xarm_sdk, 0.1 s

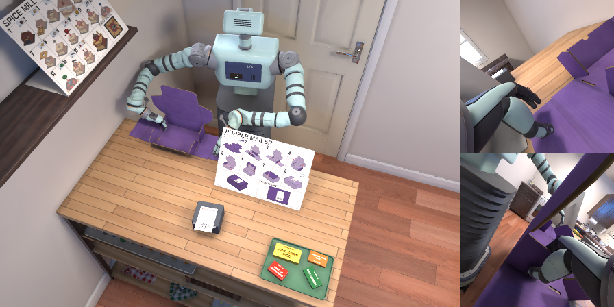R 327 -397 917, -11 22 -97, 33 93 17, 0, tips 11 32 104, 20 42 105, 4 45 105. L 449 -77 926, 4 -29 -96, -96 26 -12, 42, tips 13 -12 105, 18 -67 105, 3 -67 105. Base. Camera 1622 237 2446, -60 -13 -79, -17 98 -3
right.set_servo_cartesian([326.7, -397.3, 917.0, 169.8, -9.9, 162.5])
right.set_gripper_position(0)
right.move_thumb(11.4, 32.2, 103.8)
right.move_index(19.8, 41.5, 105.4)
right.move_middle(3.7, 44.7, 105.2)
left.set_servo_cartesian([449.3, -77.5, 925.9, -172.6, -15.5, -107.3])
left.set_gripper_position(441)
left.move_thumb(12.8, -12.4, 104.6)
left.move_index(17.8, -66.7, 105.2)
left.move_middle(3.4, -67.0, 105.3)
base.move(0.0, 0.0, 0.0)

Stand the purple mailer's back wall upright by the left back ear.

right.set_servo_cartesian([325.5, -398.0, 914.3, 169.7, -9.9, 162.6])
right.move_thumb(15.4, 42.2, 99.8)
right.move_index(16.2, 31.9, 100.4)
right.move_middle(3.1, 41.7, 103.6)
left.set_servo_cartesian([400.0, -67.9, 923.4, -173.0, -15.7, -107.3])
left.move_thumb(13.0, -12.4, 104.6)
left.move_index(17.8, -66.8, 105.2)
left.move_middle(3.4, -67.0, 105.4)
